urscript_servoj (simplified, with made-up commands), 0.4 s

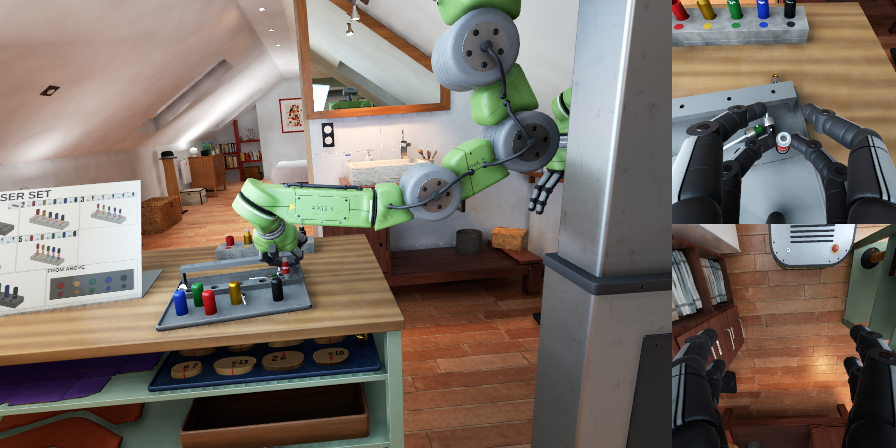R joints -9 -57 96 79 107 162 26, 356 -155 128, 0 0 -100, 0 100 0, 126, tips 18 -74 147, 18 74 147, -18 74 147, -18 -74 147. L joints 89 -29 80 45 88 -118 43, 277 568 74, 74 -4 -67, -5 -100 0, 33, tips 18 24 146, 18 -25 146, -18 -14 147, -18 13 147. Torso joints 723. Base. Camera -585 448 369, 97 -1 -25, -3 -100 -7
right: servoj([-0.1504, -1.0035, 1.6798, 1.3762, 1.8741, 2.8312, 0.4537])
right: rq_move(0)
right: set_thumb([0.018, -0.074, 0.147])
right: set_index([0.018, 0.074, 0.147])
right: set_middle([-0.018, 0.074, 0.147])
right: set_ring([-0.018, -0.074, 0.147])
left: servoj([1.5447, -0.5030, 1.3965, 0.7911, 1.5350, -2.0521, 0.7574])
left: rq_move(188)
left: set_thumb([0.018, 0.024, 0.146])
left: set_index([0.018, -0.025, 0.146])
left: set_middle([-0.018, -0.014, 0.147])
left: set_ring([-0.018, 0.013, 0.147])
set_torso([0.723])
set_base([0.000, 0.000, 0.0000])

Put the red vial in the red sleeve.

left: servoj([1.5283, -0.5409, 1.4983, 0.8123, 1.5480, -2.0876, 0.8726])
left: set_index([0.018, -0.025, 0.147])
left: set_middle([-0.018, -0.007, 0.145])
left: set_ring([-0.018, 0.007, 0.145])
